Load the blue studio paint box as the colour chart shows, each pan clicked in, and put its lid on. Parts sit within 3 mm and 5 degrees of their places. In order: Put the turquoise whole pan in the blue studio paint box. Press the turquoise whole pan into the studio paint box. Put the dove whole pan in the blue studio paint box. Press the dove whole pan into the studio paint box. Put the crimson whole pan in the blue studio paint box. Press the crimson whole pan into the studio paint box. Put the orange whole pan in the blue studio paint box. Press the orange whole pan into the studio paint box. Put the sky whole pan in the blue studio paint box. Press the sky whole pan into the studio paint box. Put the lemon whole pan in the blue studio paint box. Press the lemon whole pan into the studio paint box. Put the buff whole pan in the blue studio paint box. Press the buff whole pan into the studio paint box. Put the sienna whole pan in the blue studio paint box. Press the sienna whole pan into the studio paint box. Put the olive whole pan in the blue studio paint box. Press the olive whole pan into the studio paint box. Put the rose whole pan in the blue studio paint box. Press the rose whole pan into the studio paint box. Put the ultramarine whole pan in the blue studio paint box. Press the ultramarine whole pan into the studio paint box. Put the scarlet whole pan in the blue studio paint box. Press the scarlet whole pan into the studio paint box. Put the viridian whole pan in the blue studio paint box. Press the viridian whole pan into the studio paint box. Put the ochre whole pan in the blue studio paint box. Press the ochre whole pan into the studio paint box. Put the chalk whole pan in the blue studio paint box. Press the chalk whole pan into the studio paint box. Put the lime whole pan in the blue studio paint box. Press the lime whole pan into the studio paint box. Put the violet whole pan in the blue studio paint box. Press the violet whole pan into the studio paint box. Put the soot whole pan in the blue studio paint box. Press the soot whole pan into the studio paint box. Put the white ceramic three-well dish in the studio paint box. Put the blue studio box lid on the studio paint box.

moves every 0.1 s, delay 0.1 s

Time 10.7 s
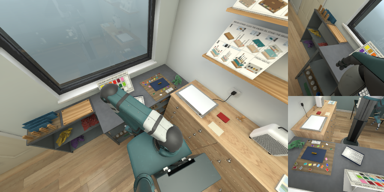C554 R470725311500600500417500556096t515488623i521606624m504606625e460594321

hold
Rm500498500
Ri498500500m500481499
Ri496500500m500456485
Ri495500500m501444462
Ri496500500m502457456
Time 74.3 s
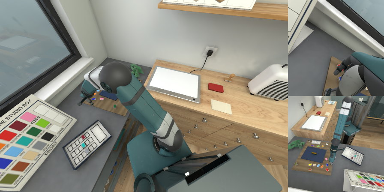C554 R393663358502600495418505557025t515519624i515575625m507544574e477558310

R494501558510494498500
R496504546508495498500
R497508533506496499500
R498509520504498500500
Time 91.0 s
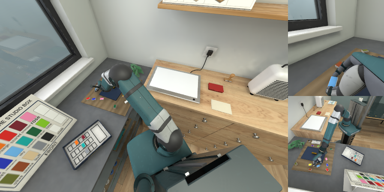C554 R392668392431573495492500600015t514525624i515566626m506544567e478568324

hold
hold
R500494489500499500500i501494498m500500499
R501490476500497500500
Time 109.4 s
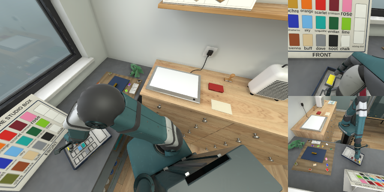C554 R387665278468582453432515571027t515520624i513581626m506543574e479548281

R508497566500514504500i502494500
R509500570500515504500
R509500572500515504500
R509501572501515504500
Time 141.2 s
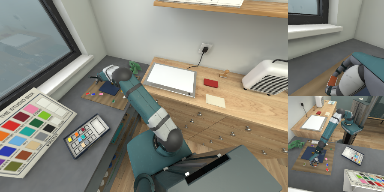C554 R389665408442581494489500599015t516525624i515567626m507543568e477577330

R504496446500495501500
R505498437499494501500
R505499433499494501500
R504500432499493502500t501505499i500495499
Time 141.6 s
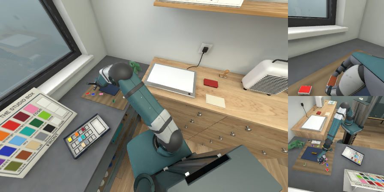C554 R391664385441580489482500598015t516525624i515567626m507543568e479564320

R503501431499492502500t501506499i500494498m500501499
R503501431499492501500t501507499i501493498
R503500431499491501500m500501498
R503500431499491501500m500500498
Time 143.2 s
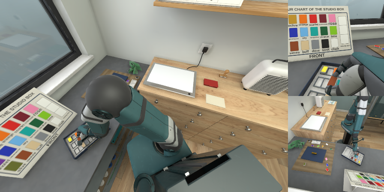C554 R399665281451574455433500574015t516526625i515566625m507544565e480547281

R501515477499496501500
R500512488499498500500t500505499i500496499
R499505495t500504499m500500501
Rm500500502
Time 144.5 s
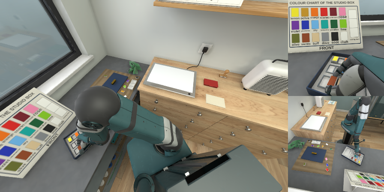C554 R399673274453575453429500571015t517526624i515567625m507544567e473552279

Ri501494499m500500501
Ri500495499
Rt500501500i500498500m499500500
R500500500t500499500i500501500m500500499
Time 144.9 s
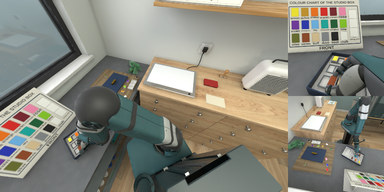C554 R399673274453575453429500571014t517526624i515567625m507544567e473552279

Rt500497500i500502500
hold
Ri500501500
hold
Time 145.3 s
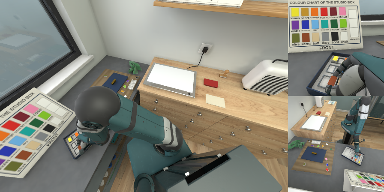C554 R399673274453575453429500570016t517526624i515570625m507544567e473552279

Rt500496501
R501498501t500495501
R502491499500500498500
R504484497500499494500t499495500
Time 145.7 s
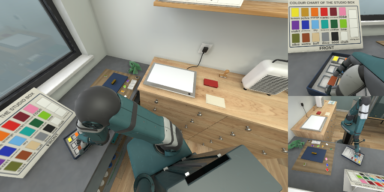C554 R399672274454575453429501570017t517525624i515570625m507544567e474552279

R507485491500497487500
R510491488501496481500t499499500m500500502
R507499491501497485500m500500505
R503504497t499501500i500501500m500500506
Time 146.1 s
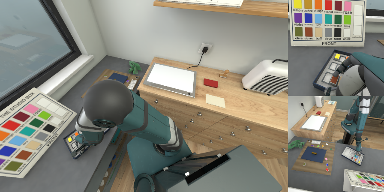C554 R403668271472583451428515568020t516522624i515570625m507544568e483545277

R500507500
R499508500m499500502
R499510500m499500502
R499511500i499503501
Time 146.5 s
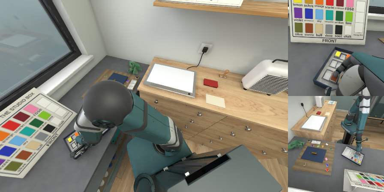C554 R402670271472583452428515568019t515522624i516568625m506544573e481546277

R500510499i499505501m500500501
Ri498508502
Ri498510502
Ri497511502
R501507497i497512502
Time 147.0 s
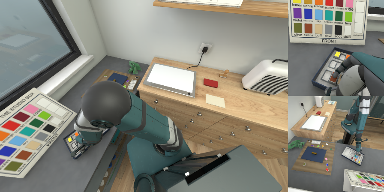C554 R402670271471583452428514568017t515522624i517565624m506544574e480547278

R501496500500500497500i496513502
R501484506502499496500t500499500i496516502
R499480524506498495500i497515501
R498483543510496492500i501500500
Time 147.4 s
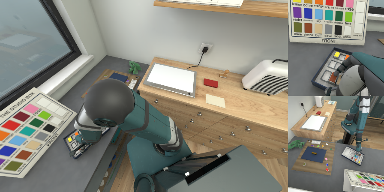C554 R403666273475585453428515567024t515522624i513578626m506544574e486543279

R496490558512495491500t500499500i502494500
R496495565513495491500i502492499
R498498569512494492500
R498499571512494492500
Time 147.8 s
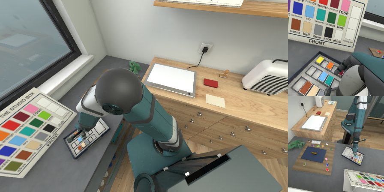C554 R402663297488594467425513565023t515521624i515574625m506544574e487544287

R498499572512494493500i500499500
R498499572511493494500
R499500571511493495500
R499500571511492495500
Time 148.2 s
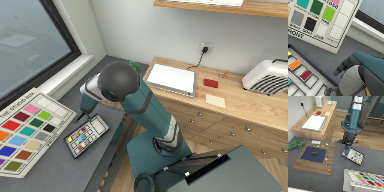C554 R401663321499598480421511560022t515521624i515573625m506544574e485546294

R499500571512492495500
R500500571512491496500
R500500571512491496500
R500500570512491496500
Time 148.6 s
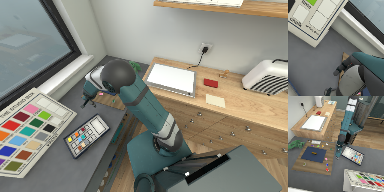C554 R401663353508600498414508551022t515521624i515573625m506544574e481554308

R499500569513490496500
R499501569514489496500
R500501568515489497500
R500501568516489497500
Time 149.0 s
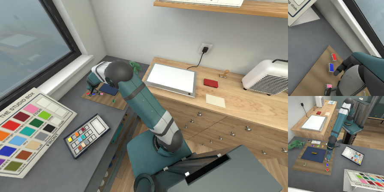C554 R400663378513598514409506541022t515521624i515573625m506544574e479561316

R500501568518488497500
R500501567520487497500
R500502566522487497500
R500503565524488498500
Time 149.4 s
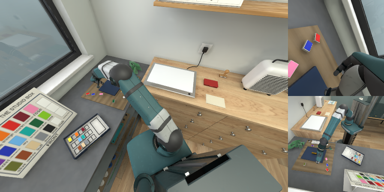C554 R400663410514590542403503524022t515521624i515573625m506544574e477575329

R500504559526489498500
R500506551526490499500
R500509537523492499500
R500511525518494500500
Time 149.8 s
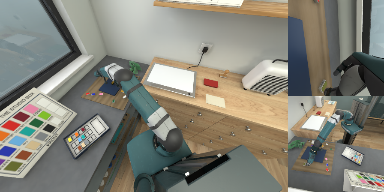C554 R400664432508573568401501511022t515521624i515573625m506544574e477585336

R500508512
R500503504504499501500
hold
hold
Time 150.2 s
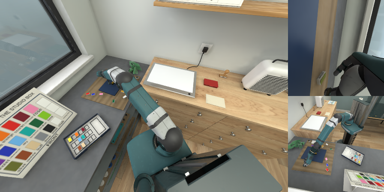C554 R400667439505561579400500506022t515521624i515573625m506544574e477591338

R500506500496502500500t500498500i500502500
R500511500492503501500
R500516500493503501500
R500516500t500505500i500496500
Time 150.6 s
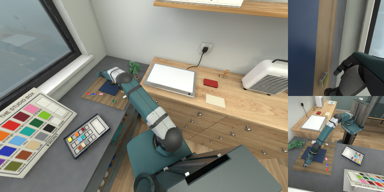C554 R400670439507566575400500509025t515519624i515575625m506544574e476594339

R500511500499500500500
hold
Rt500504500i500496500
Rt500504500i500496500
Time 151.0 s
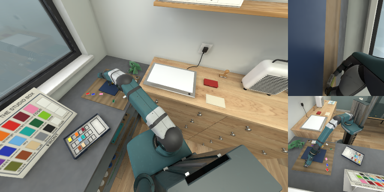C554 R400674439507567574400500510018t515524624i515571625m506544574e476596339

Ri500496500
Rt500500499i500499500
Rm500500499
R500500498
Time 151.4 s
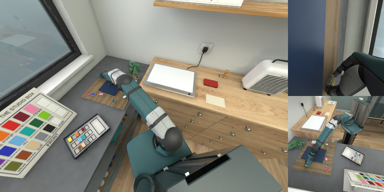C554 R400673439507567574400500510015t515526624i515569626m506544574e476596339

R500500490t500501500
R500500483498499500500
R500498481491503501500
R499497485483508502500
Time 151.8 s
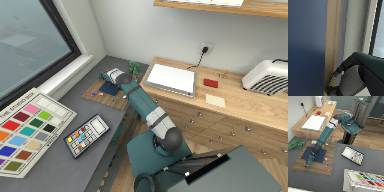C554 R400674436506567574400500509016t515526624i516569625m506544573e476593338

R499497492477513504500
R499498496475518505500m500500499
R499498499476520507500t500501500i500497500m500500501
R499498500478522508500t500499500i500499500
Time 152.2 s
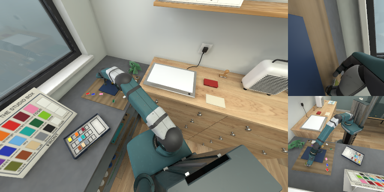C554 R400673431513585550403500526015t515526624i516568625m506544573e475593338

R500498502480524509500t500500501m500500501
R501499502481525510500t500500501i500499500m500500501
R502499503483525512500t500501500m500500499
R502500502485526513500i499500500m500500501
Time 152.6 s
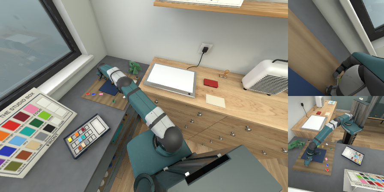C554 R400673429511598515420500559014t515526625i516567625m506544574e475604341

R502500502487526514500t500501500i500499500
R502500502490521512500
R502500502495511506500i500499500
R501500501
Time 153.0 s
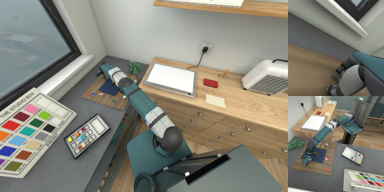C554 R400673430497600498441500581013t515527625i516566625m506543574e476604342

R500500500500500500500
hold
hold
hold
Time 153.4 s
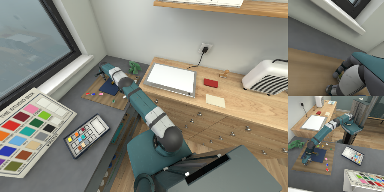C554 R400673430495600497443500582012t515527625i515566625m506543574e476604342

R501491502498503502500
R503483504496508504500t500496500i500504500
R505483507494514507500
R507491508492519510500
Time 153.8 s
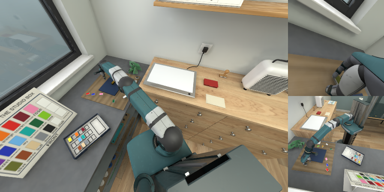C554 R401668431490599493452501588016t515525625i516569625m506544574e477603342

R508496510492522512500
R508497510492523514500
R508498509493522515500
R508499508495520514500
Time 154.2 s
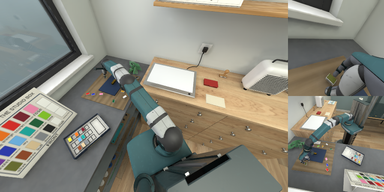C554 R403667434471595488478505597018t515523625i516570626m506544574e479600343

R506499505497513509500
R503500502499505504500
hold
R500500500
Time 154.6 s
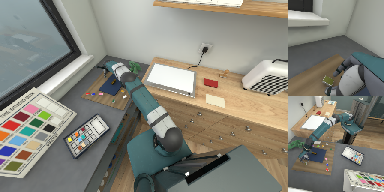C554 R404667436459591490492507599018t515523625i516570626m506544574e481595343

R499500501500500500500
R495506504500501501500
R491513507500502503500
R492517506
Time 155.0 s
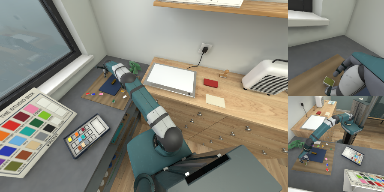C554 R403668437458590491493507600018t515523625i516570626m506544574e480597343

R496515503500501501500t500507500i500495500
R499509500
R500504500t500507500i500495500
Rt500505500i500494500
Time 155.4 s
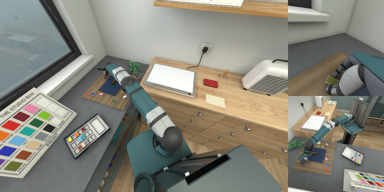C554 R401673438457590491494507600011t515529625i516566626m506544574e479605344

Rt500501499i500498499
Rt500501499i500498499m500500499
R500498500t500502499i500498499m500500498
R500487498i500498500
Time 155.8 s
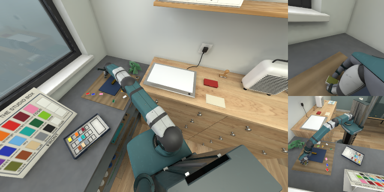C554 R401673438457590491494507600007t516531624i516563625m506544574e479605344

R498476494
R494475480500498500500
R490484465500496500500
R489495460500495500500
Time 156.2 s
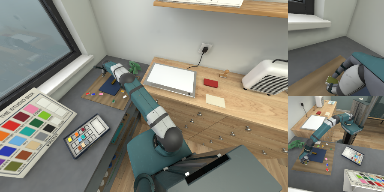C554 R399665433456589490492507599007t515531624i516563625m506544573e479597342

R490503463500495500500
R492511475
R494515485499498500500
R497518493
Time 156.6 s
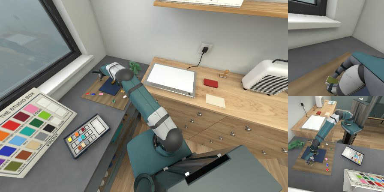C554 R396667420457589488487506599007t515531624i516563625m506544573e478585336

R499518497500498498500
R498512500502490491500
R497503501504481484500
R496499500505476482500
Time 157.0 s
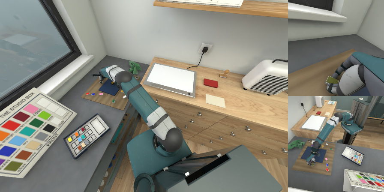C554 R395673419465593486478506597007t515531624i516563625m506544573e476589337

R496498499507475482500
R496499499508474484500
R496499499509473485500
R496500498510473486500
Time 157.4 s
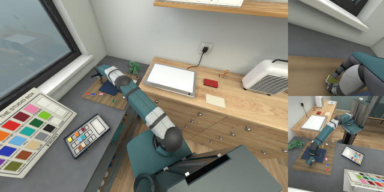C554 R395673419494599489447507584007t516531624i516563625m506544573e474598338

R497500497511472487500
R498501496513473489500
R498500496514473490500
R499500496515473491500
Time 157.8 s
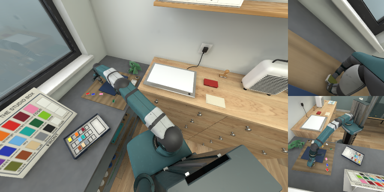C554 R394673419514598510417506555007t516532624i516563625m506544573e472600337

R499501496516474491500
R500501496518475493500
R501501495520476494500
R502502495522477495500
